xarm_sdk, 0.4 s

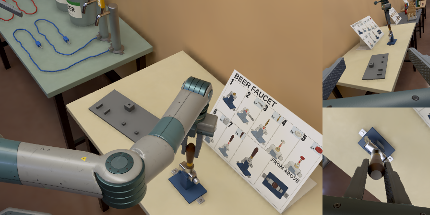R 660 -439 204, -1 0 -100, 58 -81 0, 30. L 408 357 329, 43 -89 -16, -90 -42 -9, 128. Base. Camera 143 -991 1209, 40 55 -73, 81 -59 0
right.set_servo_cartesian([660.5, -439.5, 203.9, -179.8, 0.5, 35.8])
right.set_gripper_position(199)
left.set_servo_cartesian([408.1, 356.7, 328.6, -149.3, -79.6, -95.1])
left.set_gripper_position(850)
base.move(0.0, 0.0, 0.0)

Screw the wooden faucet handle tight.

right.set_servo_cartesian([661.1, -440.1, 204.0, -180.1, 0.0, -22.5])
right.set_gripper_position(159)
left.set_servo_cartesian([408.4, 356.5, 328.9, -149.0, -79.6, -95.5])
